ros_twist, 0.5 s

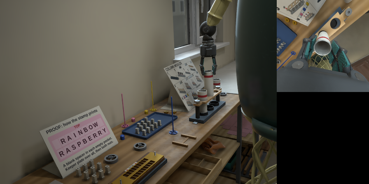R 650 -387 247, 0 0 -100, -69 -72 0, 47. Camera -252 756 558, 78 -56 -27, -60 -79 -8

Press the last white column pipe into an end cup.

twist: {linear: {x: 0.004, y: -0.004, z: 0.006}, angular: {x: 0.03, y: -0.04, z: 0.00}}
gripper: {position: 0.037}
